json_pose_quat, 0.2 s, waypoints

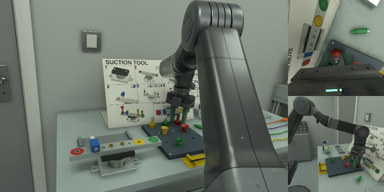R 663 -250 31, 0 0 -100, -86 -52 0, 42. Base. Camera 18 194 364, 88 -38 -29, -37 -92 7
{"arm": {"position": [0.663, -0.250, 0.031], "rotation": [0.000, 0.871, -0.492, -0.002], "gripper": 0.042}, "base": [0.000, 0.000, 0.000]}

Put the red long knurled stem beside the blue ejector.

{"arm": {"rotation": [0.001, 0.873, -0.488, -0.001], "gripper": 0.002}, "base": [0.000, 0.000, 0.001]}
